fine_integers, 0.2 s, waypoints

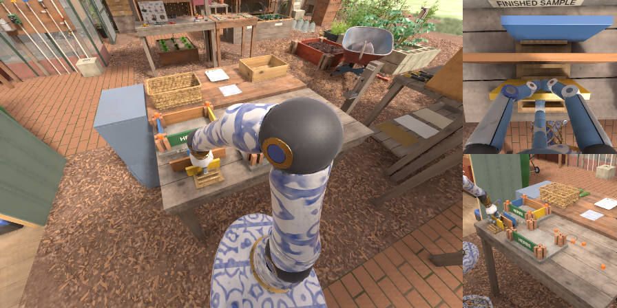R 440 247 74, 36 11 -93, -19 -96 -18, 7, tips 0 -6 146, 6 4 146, -18 11 146. Base. Camera 17 146 642, 64 -5 -77, -7 -100 0
44044,24675,7405,-29274,3308,-5230,692,0,-557,14614,587,424,14587,-1845,1117,14643,0,0,0

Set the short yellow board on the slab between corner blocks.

43948,24695,7580,-29271,3305,-5237,8,0,278,14182,-412,-185,13978,-655,371,14084,-1,-5,-1
